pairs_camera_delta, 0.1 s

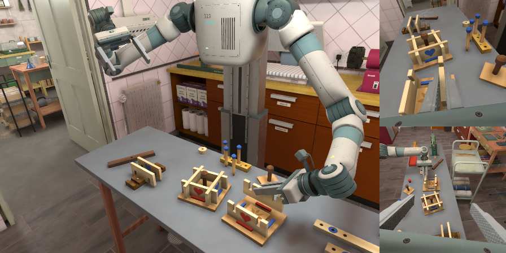R -216 -227 948, 55 78 -29, -80 40 -45, 128. L 235 212 865, -55 28 79, 71 -35 62, 11. Base. Camera 1491, -7 -90 -43

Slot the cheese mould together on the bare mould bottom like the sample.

R: position x=+0 y=+0 z=+0 rotation rx=-0.1 ry=+0.0 rz=+0.0 | L: position x=+1 y=+13 z=+7 rotation rx=-0.4 ry=+0.1 rz=-0.3 grip=-11 | base forward=+0 left=+0 turn_left=+0.0
